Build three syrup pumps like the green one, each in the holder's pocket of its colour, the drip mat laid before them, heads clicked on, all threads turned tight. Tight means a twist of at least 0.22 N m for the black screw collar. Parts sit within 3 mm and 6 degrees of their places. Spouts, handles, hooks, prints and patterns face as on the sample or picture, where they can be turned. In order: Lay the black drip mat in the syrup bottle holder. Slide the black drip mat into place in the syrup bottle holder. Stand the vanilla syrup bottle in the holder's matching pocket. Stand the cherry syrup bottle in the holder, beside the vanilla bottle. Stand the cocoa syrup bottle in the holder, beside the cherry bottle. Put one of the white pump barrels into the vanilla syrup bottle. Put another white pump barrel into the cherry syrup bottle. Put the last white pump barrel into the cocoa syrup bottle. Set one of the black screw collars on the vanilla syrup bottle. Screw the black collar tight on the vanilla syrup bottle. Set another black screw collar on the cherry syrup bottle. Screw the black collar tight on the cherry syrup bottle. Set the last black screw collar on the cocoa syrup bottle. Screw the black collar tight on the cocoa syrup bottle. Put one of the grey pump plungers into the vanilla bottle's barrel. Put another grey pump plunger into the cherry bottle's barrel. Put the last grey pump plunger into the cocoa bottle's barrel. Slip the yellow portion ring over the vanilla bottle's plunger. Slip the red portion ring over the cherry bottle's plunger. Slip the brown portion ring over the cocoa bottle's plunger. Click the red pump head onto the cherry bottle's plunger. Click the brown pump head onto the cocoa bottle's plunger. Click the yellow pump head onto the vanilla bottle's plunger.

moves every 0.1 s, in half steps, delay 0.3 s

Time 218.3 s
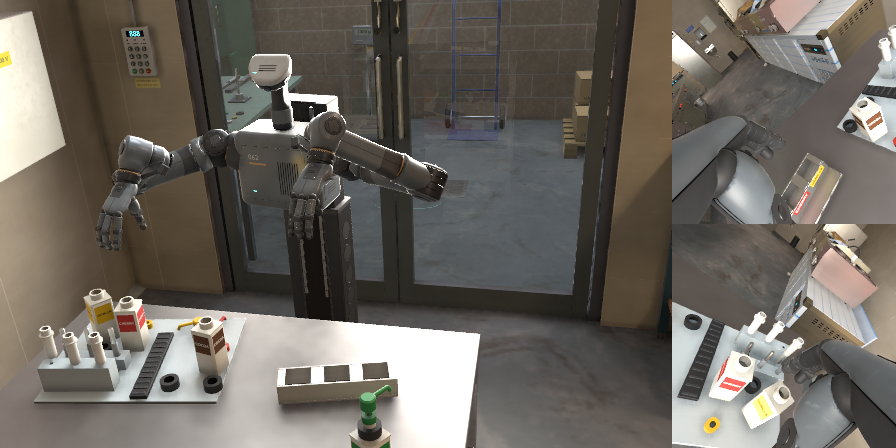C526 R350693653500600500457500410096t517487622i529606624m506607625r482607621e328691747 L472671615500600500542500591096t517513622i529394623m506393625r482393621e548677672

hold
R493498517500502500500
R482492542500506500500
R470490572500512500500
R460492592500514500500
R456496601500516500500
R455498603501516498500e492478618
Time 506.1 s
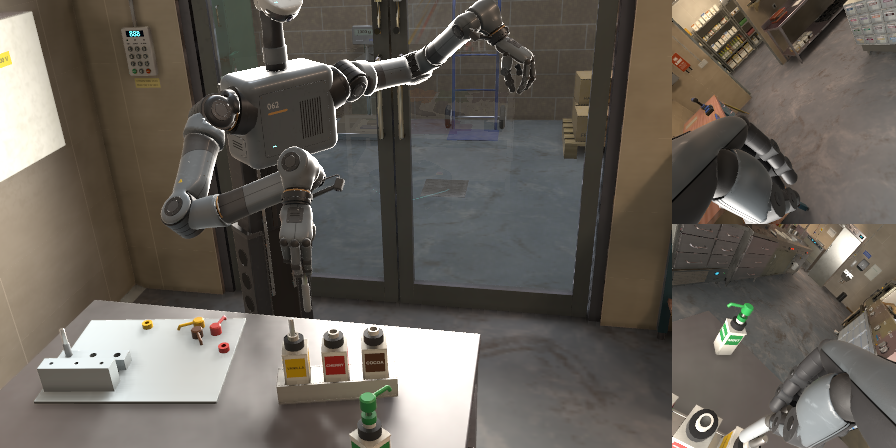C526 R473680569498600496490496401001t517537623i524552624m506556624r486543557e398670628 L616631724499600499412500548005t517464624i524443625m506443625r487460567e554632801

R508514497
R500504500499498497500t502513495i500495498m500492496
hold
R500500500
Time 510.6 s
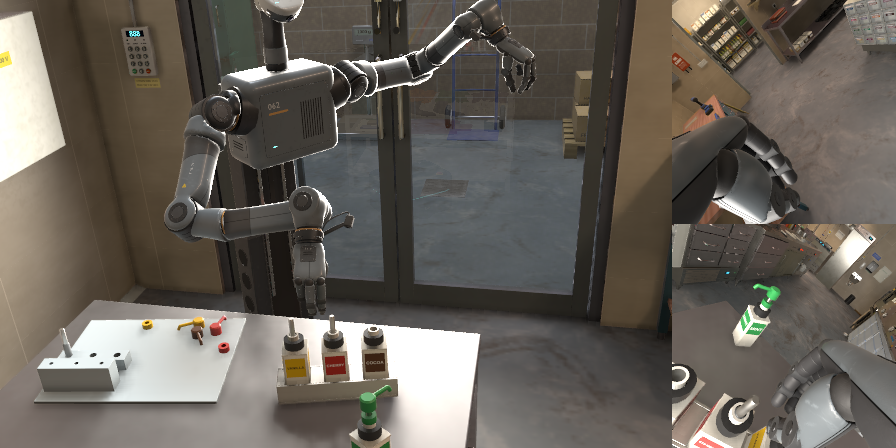C526 R473702569499600497492497400015t517530623i525561624m506563625r487542559e395675633 L617631724499600499412499548005t517464624i524443625m506443625r487460567e554632801

R390506526500510500500e413486559
R390508526500510500500
R389510523502510501500
R387512522502508501500
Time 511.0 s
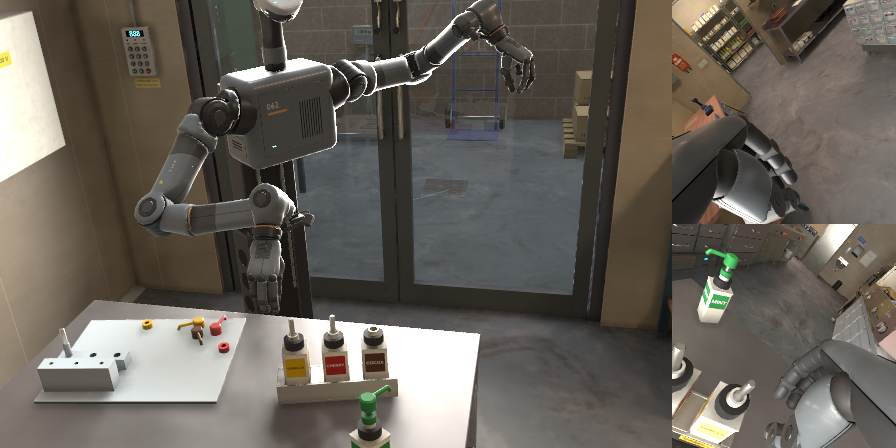C526 R449701574500600498483498402025t517526623i525567624m506568624r487540565e375674642 L616631724499600499412500548005t517464624i524443625m506443625r487460567e554632800

R389512523502508501500
R390512524501508503500
R392512525499508502500
R388514525500508500500e459474589
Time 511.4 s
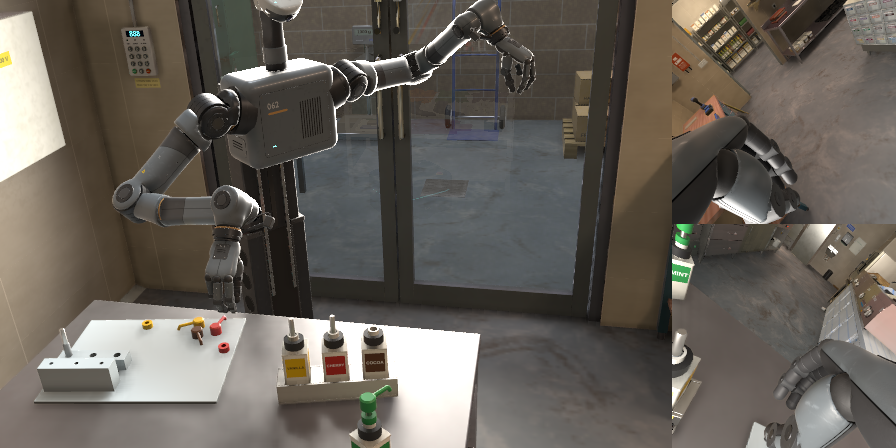C526 R425703580500600498476498403025t517526623i525567624m506568624r487540567e358670658 L616631724499600499412500548005t517464624i524443625m506443625r487460567e554632801

R388514525500508500500e466472588
R389514523500508500500
R390516524501508503500
R390518524501508503500
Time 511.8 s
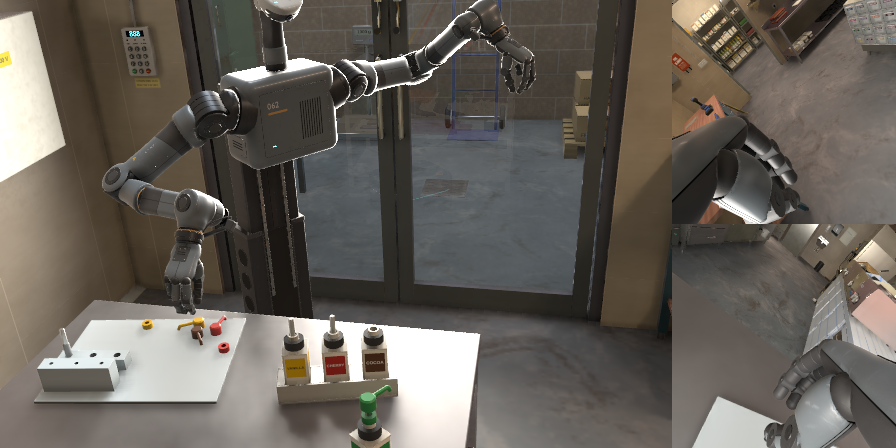C526 R401706585500600499471498404025t517526623i525567624m506568624r487540567e347665677 L616631724499600499412500548005t517464624i524443625m506443625r487460567e554632801

R391516522500508500500e494476567
R390516524500510500500e498480562
R390516524500510500500e517510559
R390518524500508500500e532536554
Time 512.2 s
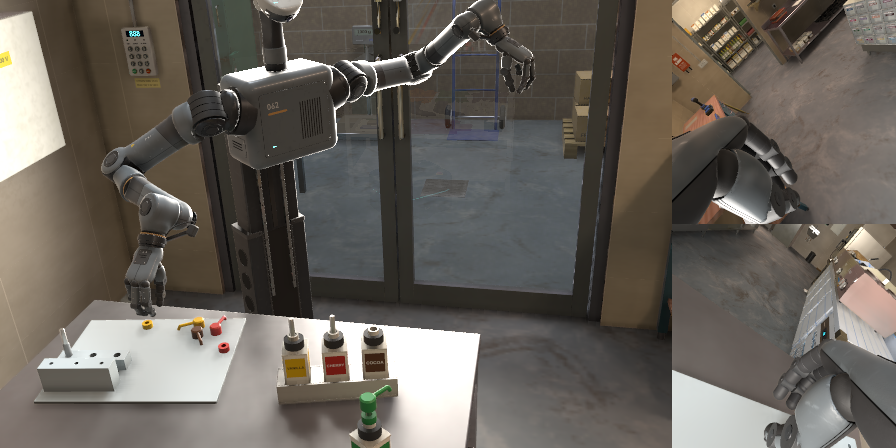C526 R377709590499600499465499406025t517526623i525567624m506568624r487540567e344660694 L616631724499600499412500548005t517464624i524443625m506443625r487460567e554632800

R390520524500508500500e536542543
R393522523499510502500e527528529
R390524524501512503500e514508519
R393522523502512501500e511510509
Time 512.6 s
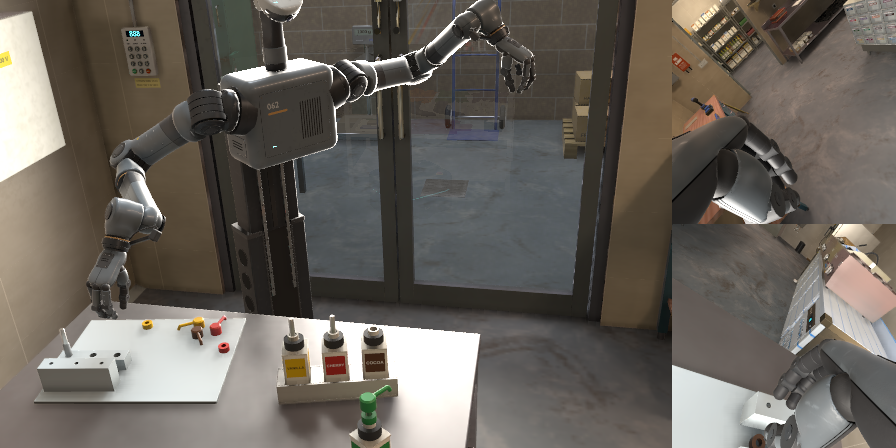C526 R353712595500600499459499409025t517526623i525567624m506568624r487540567e346661707 L616631724499600499412500548005t517464624i524443625m506443625r487460567e554632801

R403522520500512500500e514520502
R414524519500514500500e512518498
R443520511500514500500
R469516507502512501500
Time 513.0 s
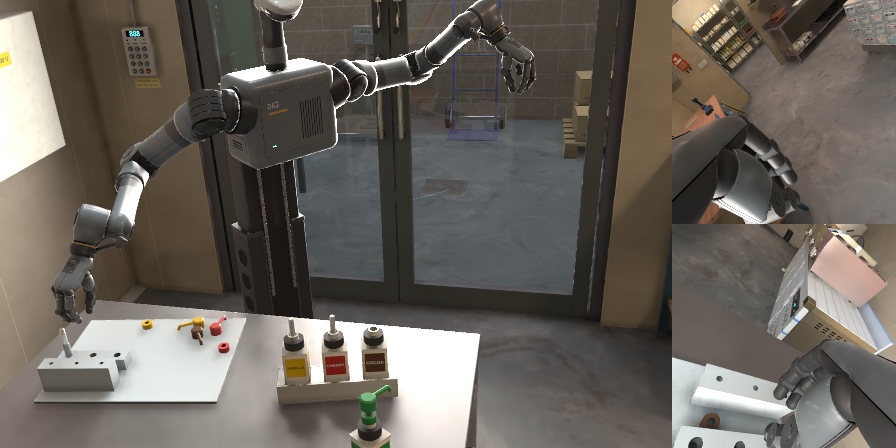C526 R330717601499600500452500412025t517526623i525567624m506568624r487540567e351665712 L616631724499600499412500548005t517464624i524443625m506443625r487460567e554632801

R488508504
R497502501499502502500
hold
hold
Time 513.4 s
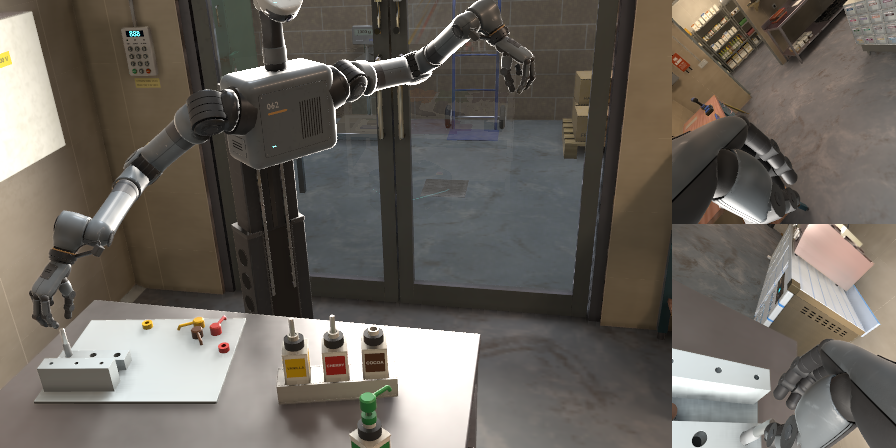C526 R316721603500600500444500417025t517526623i525567624m506568624r487540567e352668711 L616631724499600499412500548005t517464624i524443625m506443625r487460567e554632801

R499522502
R498544504
R499548502
R500536500
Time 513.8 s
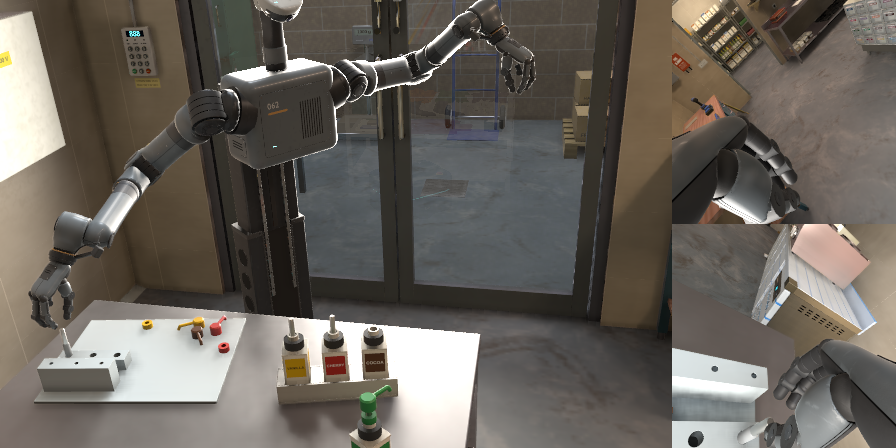C526 R316721604499600500443500418025t517526623i525567624m506568624r487540567e352668711 L616631724499600499412500548005t517464624i524443625m506443625r487460567e554632801

R500520500
hold
hold
hold
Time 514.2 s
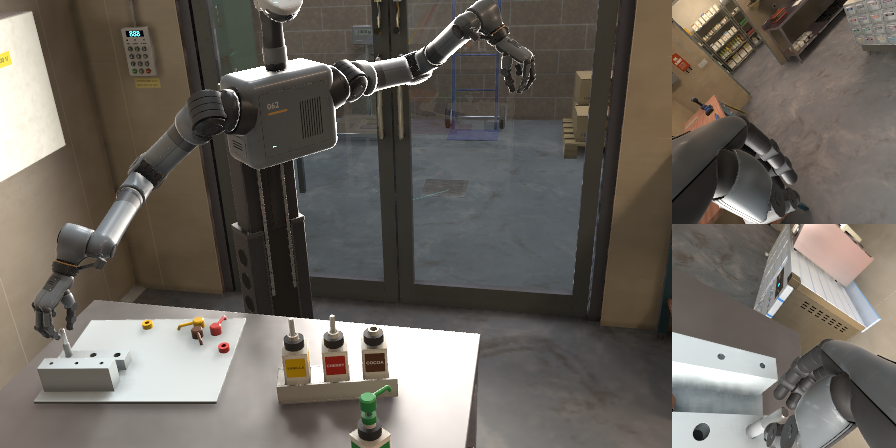C526 R315730604499600500443500418025t517526623i525567624m506568624r487540567e355671710 L616631724499600499412500548005t517464624i524443625m506443625r487460567e554632801

hold
Rt500502500i500499500m500497500
Rt500504500i500497500m500495500
hold
Rt500503500i500497500m500495500
Rt500503500i500497500m500495500
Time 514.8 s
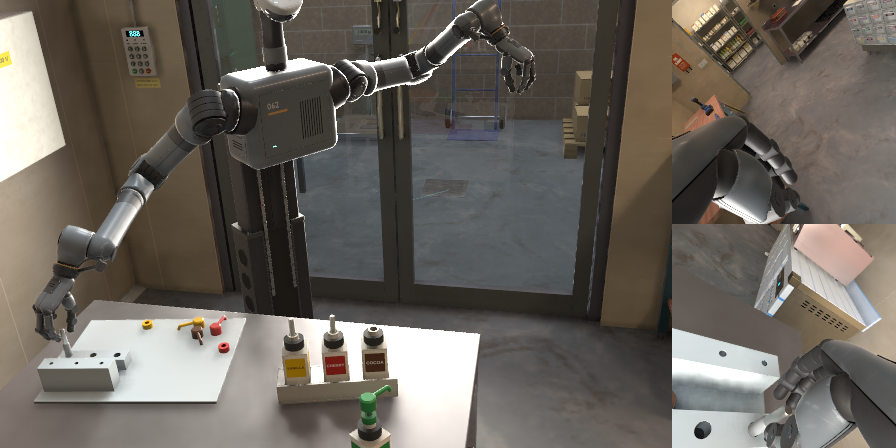C526 R315731604499600500443500418024t517527623i525567624m506567624r487540567e355672710 L616631724499600499412500548005t517464624i524443625m506443625r487460567e554632801

Ri500497500m500495500
Rt500503501i500497501m500495500
Rt500503500i500497500m500495500
Rt500504500i500496500m500495500
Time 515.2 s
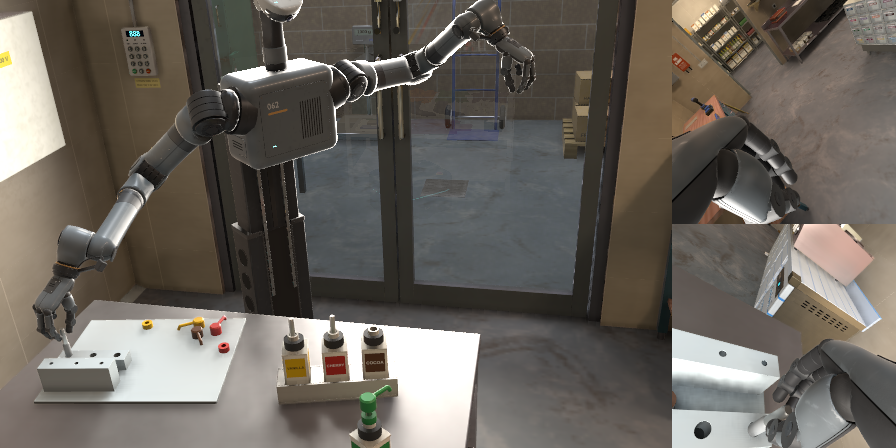C526 R315731604499600500443500418015t517531623i525564624m506561625r487540567e355672710 L616631724499600499412500548005t517464624i524443625m506443625r487460567e554632801

Rt500505500i499495500m500495500
Rt499500500m500500499
Ri500495500m500501499
Ri499494499
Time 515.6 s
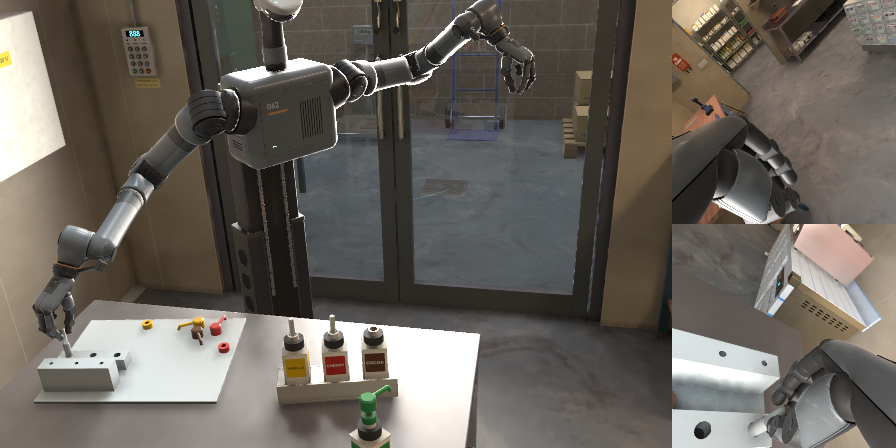C526 R315731604499600500443500418008t517533624i525560624m506555625r487540567e355672710 L616631724499600499412500548005t517464624i524443625m506443625r487460567e554632801

Rt501510498i500497499m500495499r500500499
Rt502518495i500496498m500491497r500500497
Rt502517495m500492497
R500498500t502516494i499494497m500492496r500500497
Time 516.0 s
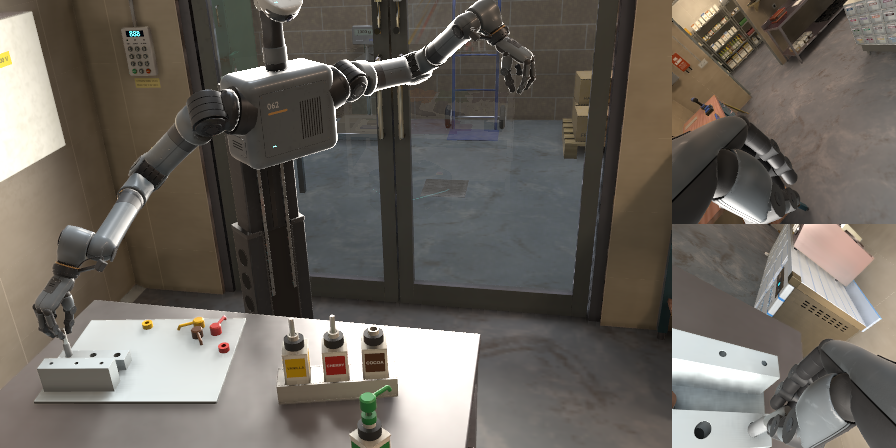C526 R315731604499600500443500418006t516533624i524555625m506556624r487540567e355672710 L616631724499600499412500548005t517464624i524443625m506443625r487460567e554632801

R500480500t502514495i499493497r500500497
R500462500r500500497
R503450499500498500500r500500497
R512448498500494500500
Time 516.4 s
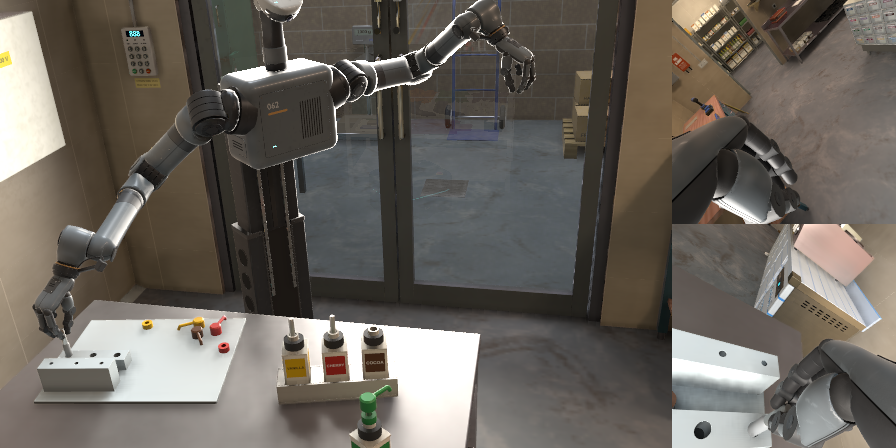C526 R315731604499600500443500418002t517537623i524556625m506554625r487540564e355672710 L616631724499600499412500548005t517464624i524443625m506443625r487460567e554632801

R542450492500488500500t501514495m500492496r500501497
R575456486500482500500
R596462482500482500500e496492505
R601466481500486500500r500501498
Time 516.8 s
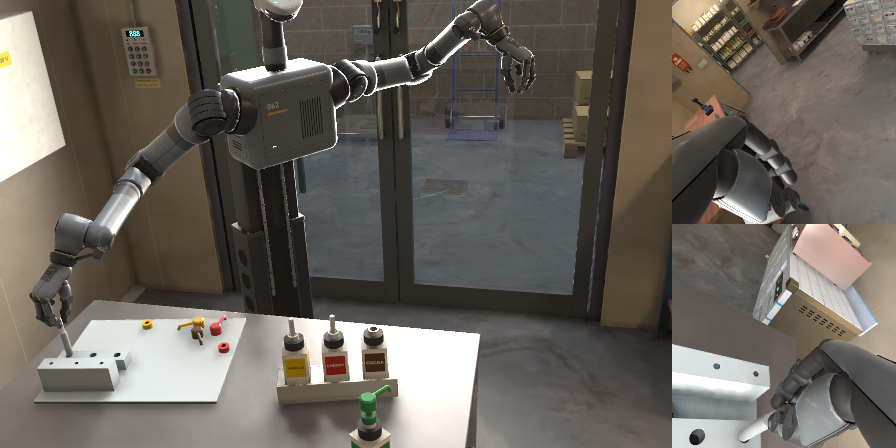C526 R317721604499600500445499416002t518537623i524556624m506554625r487540560e353668712 L616631724499600499412500548005t517464624i524443625m506443625r487460567e554632801

R601468481500488500500t501515495i499492497m500491496
R602470479498488499500t501517494i499491497m500490495r500501499
R604470480498490499500t501519493i499490496m500489494
R604472480501490498500t501520492
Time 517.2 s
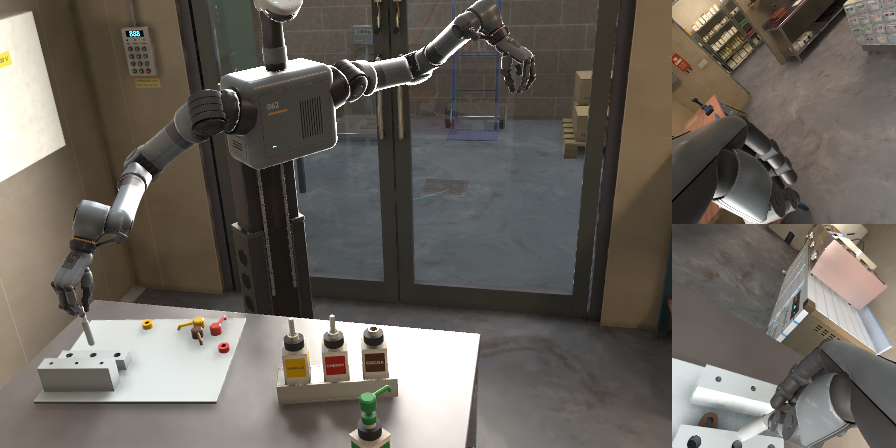C526 R335713600499600500455499411002t518537623i524556624m506554625r487542558e352667713 L616631724499600499412500548005t517464624i524443625m506443625r487460567e554632801

R604472480501490498500
R602472479500492500500e495510455
R604472480500492500500
R604472480500490500500
